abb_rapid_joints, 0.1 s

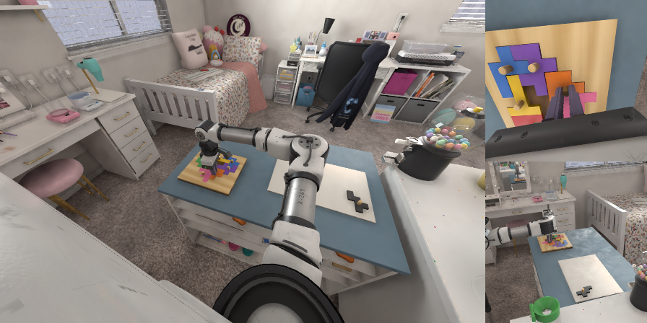R joints 3 95 -98 93 94 -82 -14, 640 370 36, 1 -1 -100, -97 -23 -1, 12. Torso joints 525. Base. Camera 243 35 599, 64 31 -71, 43 -90 0
MoveAbsJ [3.0,94.9,-98.3,93.2,94.0,-82.0,-13.8], vmax, fine, tool0;
g_MoveTo 11.5;
Set_torso [524.6];
Set_base [0.0,0.0,0.0];

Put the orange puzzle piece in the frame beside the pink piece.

MoveAbsJ [3.0,94.6,-98.4,93.3,93.7,-81.7,-13.7], vmax, fine, tool0;
g_MoveTo 31.5;
Set_base [-0.2,-0.1,0.0];
